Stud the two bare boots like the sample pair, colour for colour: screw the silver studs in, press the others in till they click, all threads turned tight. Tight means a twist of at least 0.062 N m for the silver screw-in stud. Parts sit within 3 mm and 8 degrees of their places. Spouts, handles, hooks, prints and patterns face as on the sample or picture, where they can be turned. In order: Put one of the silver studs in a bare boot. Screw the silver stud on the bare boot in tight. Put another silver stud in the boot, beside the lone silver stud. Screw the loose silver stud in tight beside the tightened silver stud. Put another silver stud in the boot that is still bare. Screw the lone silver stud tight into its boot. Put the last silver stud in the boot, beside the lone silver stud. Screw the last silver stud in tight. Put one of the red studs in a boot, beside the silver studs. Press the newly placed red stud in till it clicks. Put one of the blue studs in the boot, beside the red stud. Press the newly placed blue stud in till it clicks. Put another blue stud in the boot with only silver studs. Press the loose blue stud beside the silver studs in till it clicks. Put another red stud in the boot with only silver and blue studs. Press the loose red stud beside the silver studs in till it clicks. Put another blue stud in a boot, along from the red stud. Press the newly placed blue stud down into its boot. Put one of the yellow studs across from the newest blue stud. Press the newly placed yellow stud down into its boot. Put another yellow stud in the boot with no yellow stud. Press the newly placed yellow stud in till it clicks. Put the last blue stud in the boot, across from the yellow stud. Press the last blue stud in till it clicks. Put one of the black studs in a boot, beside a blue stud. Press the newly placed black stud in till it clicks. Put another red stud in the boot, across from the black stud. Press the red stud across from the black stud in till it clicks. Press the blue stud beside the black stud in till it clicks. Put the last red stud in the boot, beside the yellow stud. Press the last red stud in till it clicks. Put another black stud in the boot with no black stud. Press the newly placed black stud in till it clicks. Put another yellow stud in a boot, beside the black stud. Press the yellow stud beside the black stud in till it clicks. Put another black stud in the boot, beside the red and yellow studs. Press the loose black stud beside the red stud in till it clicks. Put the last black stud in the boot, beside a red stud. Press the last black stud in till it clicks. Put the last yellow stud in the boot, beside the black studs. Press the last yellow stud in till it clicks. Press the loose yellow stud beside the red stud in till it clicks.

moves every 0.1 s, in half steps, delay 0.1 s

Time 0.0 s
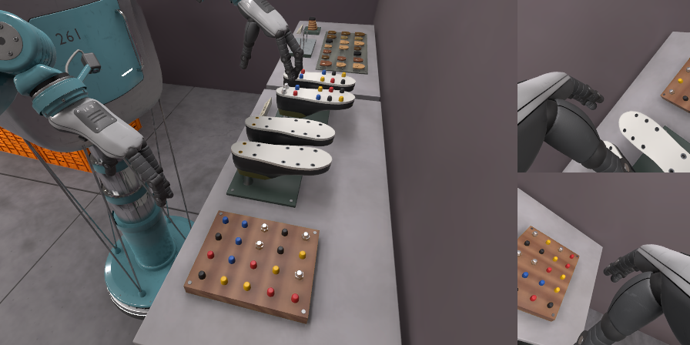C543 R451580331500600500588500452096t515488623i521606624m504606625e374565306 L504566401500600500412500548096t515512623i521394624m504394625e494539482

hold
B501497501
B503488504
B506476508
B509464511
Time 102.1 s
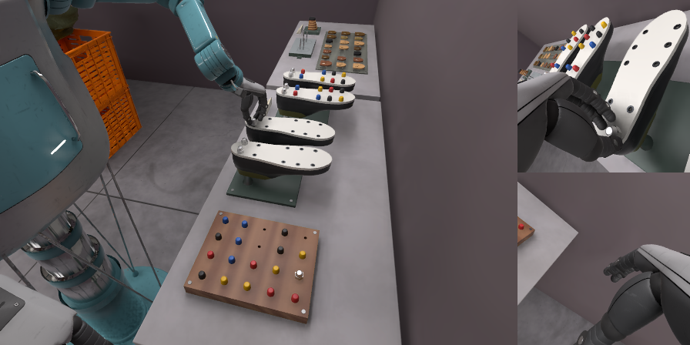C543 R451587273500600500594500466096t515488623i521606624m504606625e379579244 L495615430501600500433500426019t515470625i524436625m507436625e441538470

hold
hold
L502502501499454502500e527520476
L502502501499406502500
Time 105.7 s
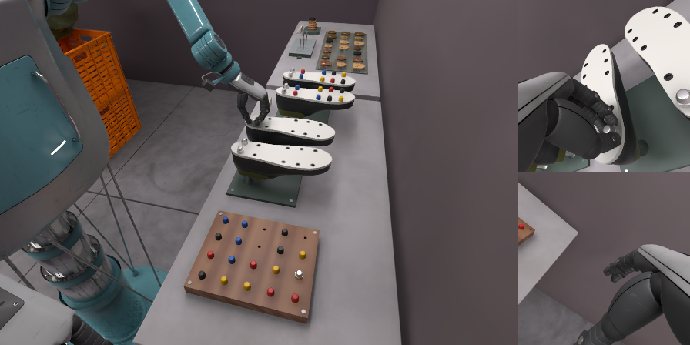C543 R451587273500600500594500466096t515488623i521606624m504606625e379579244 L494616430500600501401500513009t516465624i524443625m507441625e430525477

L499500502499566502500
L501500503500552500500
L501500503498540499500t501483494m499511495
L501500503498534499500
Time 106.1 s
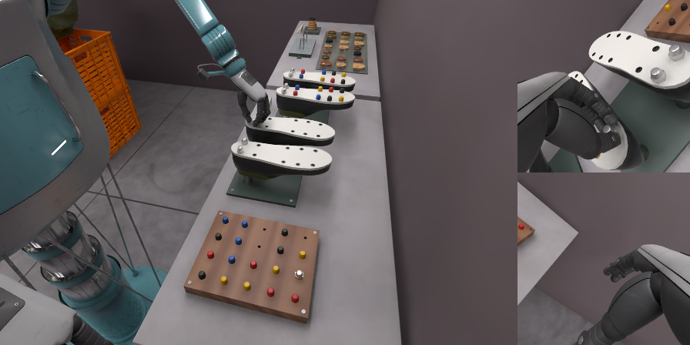C543 R451587273500600500594500466096t515488623i521606624m504606625e380579244 L494616430500600501412499548008t516465624i524443625m507441625e429523477

L501500503500532500500
L501500503500532500500
L504500502500532500500
L504500502499536502500
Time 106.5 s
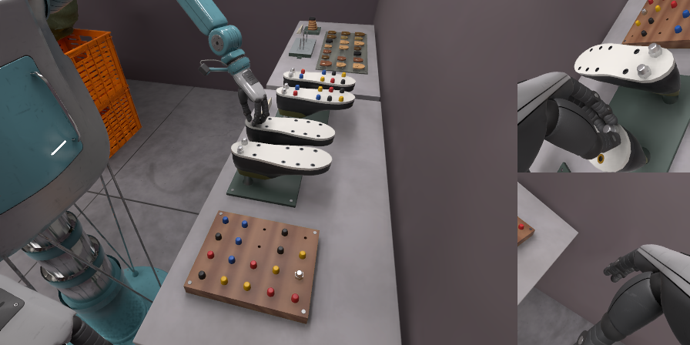C543 R451587273500600500594500466096t515488623i521606624m504606625e380579244 L494616430500600501426500568008t516465624i524443625m506441625e430523477

L501500503499546502500
L502500501498556499500
L502500501498562499500
L502500501499574502500
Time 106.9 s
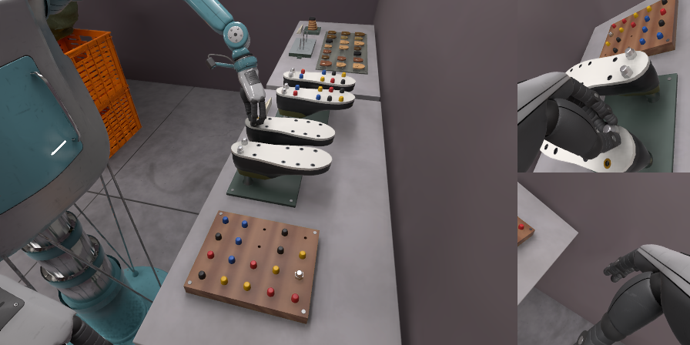C543 R451587273500600500594500466096t515488623i521606624m504606625e380579244 L494616431500600500454500589008t516465624i524443625m506441625e432526476

L502500501500594500500
L503500499500610500500e557562458
L503500499500616500500
L503500499500616500500
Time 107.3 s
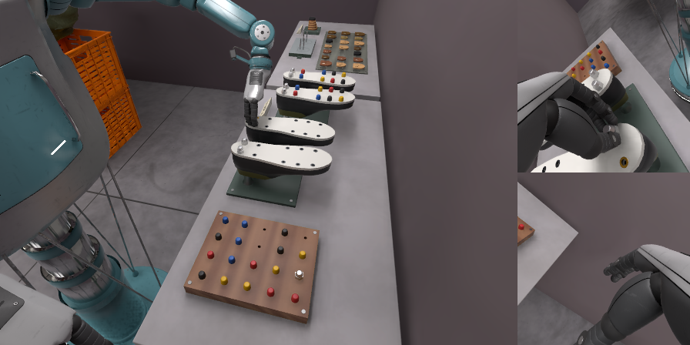C543 R451587273500600500594500466096t515488623i521606624m504606625e379579244 L494616431500600500523500597008t516465624i524443625m506441625e440537471

L501500498500616500500
L501500498502618501500e560524435
L501500498503618499500
L501500498503618499500
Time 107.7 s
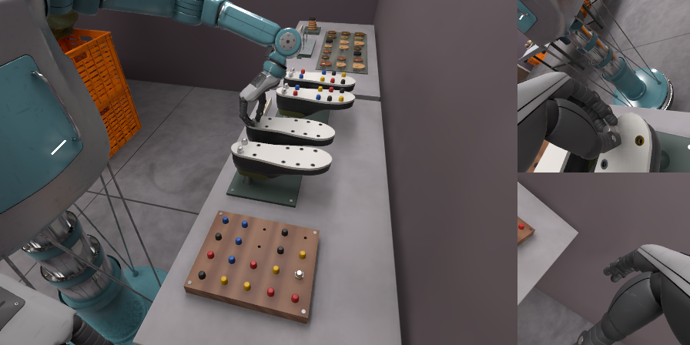C543 R451587273500600500594500466096t515488623i521606624m504606625e379579244 L495616431500600499588500547008t516465624i524443625m506441625e453546458

L501500498503618499500
L501500498502612501500
L499500497500602500500e511488492
L498500499500576500500
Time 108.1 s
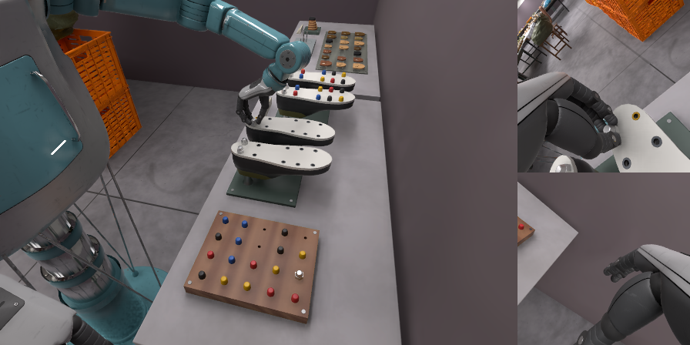C543 R451587273500600500594500466096t515488623i521606624m504606625e379579244 L495616431500600500595500468008t516465624i524443625m506441625e459547451

L498500499500538500500
hold
Lt499482494
L498500499500500500500
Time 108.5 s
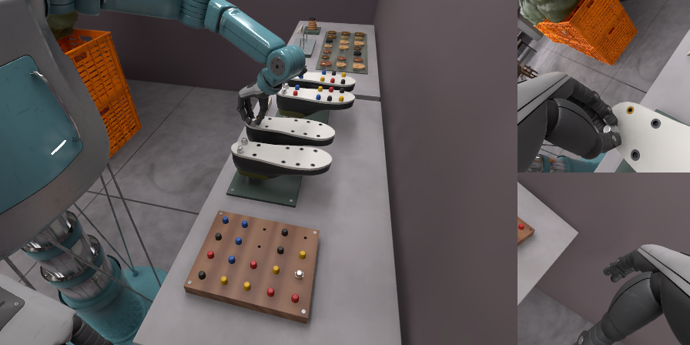C543 R451587273500600500594500466096t515488623i521606624m504606625e379579244 L495616430500600500583500445008t516466624i524443625m506442625e460546451

Lt499486496i499506498m500508497
Lt500494498i500502499m500503499
Lt501500500i500499500m500499500
Lt500501500i500499500
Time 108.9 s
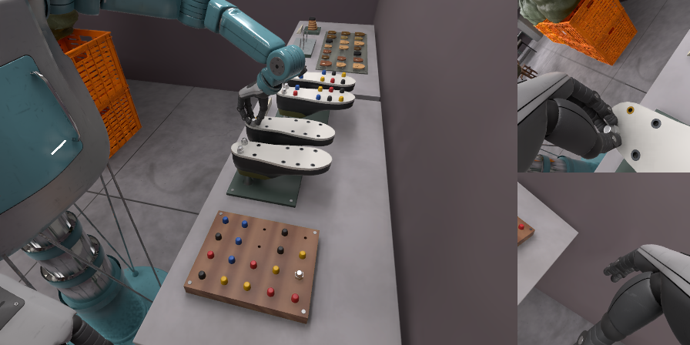C543 R451587273500600500594500466096t515488623i521606624m504606625e379579244 L495616430500600500583500445011t516467624i524442625m506441625e460546451

Lt500501500i500498500m500498500
Lt500502500i500498500m500498500
Lt500502500i500497500m500497500
Lt500502499
hold
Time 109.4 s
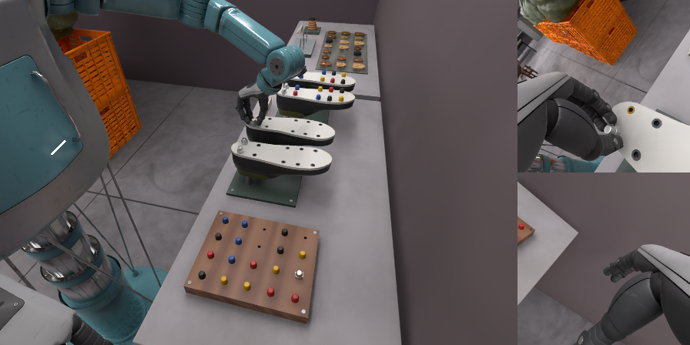C543 R451587273500600500594500466096t515488623i521606624m504606625e379579244 L494616430500600500583500445016t516470625i524439625m506438625e460546451

Lt499500500i500498500m500499500
L502500501500496500500
L502498501500468500500
L500494500500434500500i499499500e500496500
L500496500500406500500
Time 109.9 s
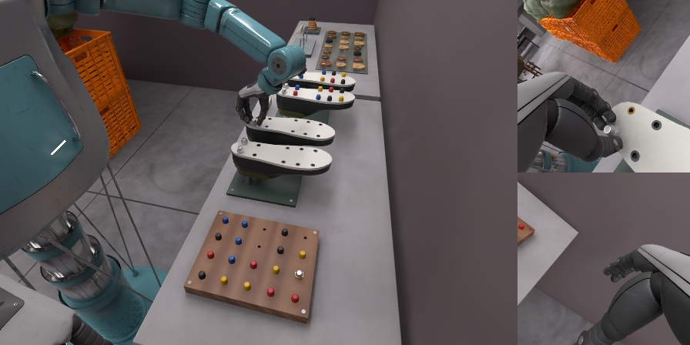C543 R451587273500600500594500466096t515488623i521606624m504606625e379579244 L495616430500600500591500458018t516470624i524437625m506436625e460545450

L501498503500390500500
L499500502500384500500
L500498500500384500500
L499500502500384500500
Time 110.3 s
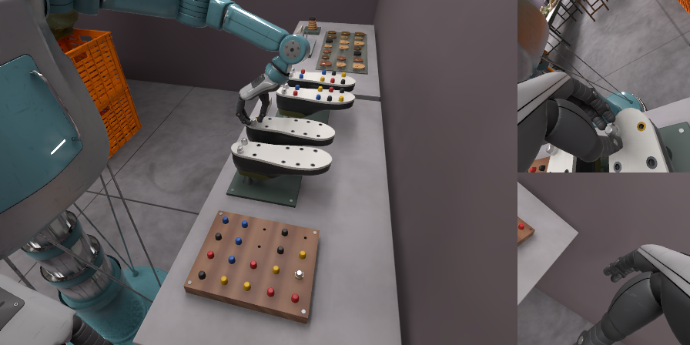C543 R451587273500600500594500466096t515488623i521606624m504606625e379579244 L495616430500600500597500525019t515470624i523436625m506436625e457546454

L499500502500384500500e446474562
L499500502500384500500
L500500500498384499500
L498498499499384497500
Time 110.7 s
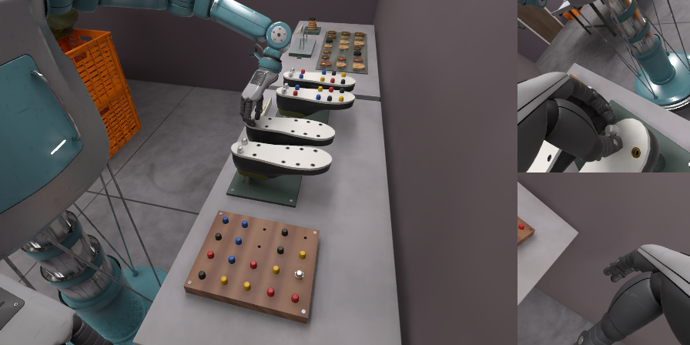C543 R451587273500600500594500466096t515488623i521606624m504606625e379579244 L495616431499600501535500594019t515470624i523436625m506436625e443539469

L498498499501386498500
L498500499498402499500
L498500499498424499500
L497502501500434500500
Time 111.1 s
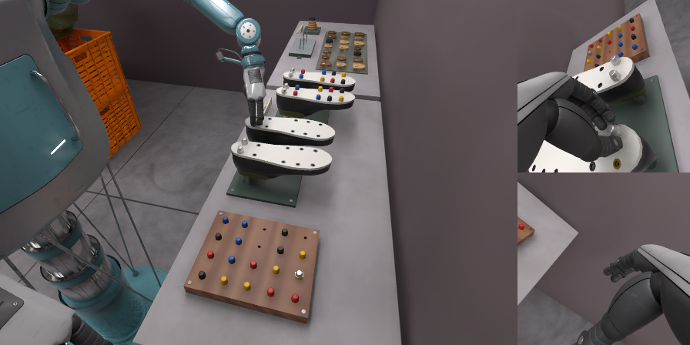C543 R451587273500600500594500466096t515488623i521606624m504606625e379579244 L495616431500600500461499592019t515470624i523436625m506436625e433527476

L498500499500440500500
L496500498498452499500
L499498497498462499500
L499500497500466500500
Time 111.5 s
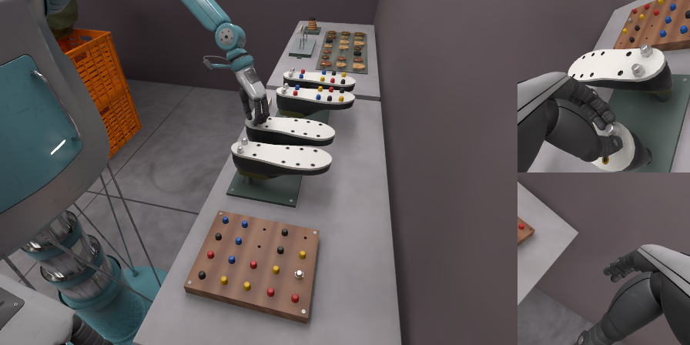C543 R451587273500600500594500466096t515488623i521606624m504606625e379579244 L494616431500600501431499572019t515470624i523436625m506436625e430524477

L499500497500466500500
L501500498498464499500
L500500500500464500500
L500500500500460500500
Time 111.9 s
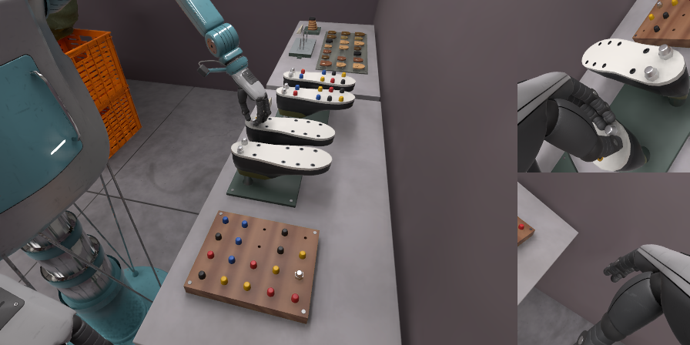C543 R451587273500600500594500466096t515488623i521606624m504606625e379579244 L494616430500600500415500553019t515470624i523436625m506436625e429522477

L502500501500448500500
L503498499500436500500
L503498499501430498500
L503500499501414498500
